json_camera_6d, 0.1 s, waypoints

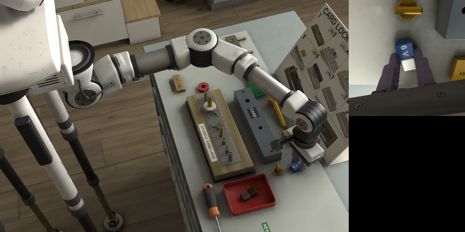R 369 141 1308, 9 62 78, -46 -66 59, 23. Base. Camera 2013, -10 -63 -77
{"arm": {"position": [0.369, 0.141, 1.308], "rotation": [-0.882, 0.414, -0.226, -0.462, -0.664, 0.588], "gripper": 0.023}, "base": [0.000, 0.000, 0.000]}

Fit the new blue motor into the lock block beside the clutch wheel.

{"arm": {"position": [0.366, 0.122, 1.285], "rotation": [-0.877, 0.421, -0.230, -0.470, -0.659, 0.587], "gripper": 0.015}, "base": [0.000, 0.000, 0.000]}
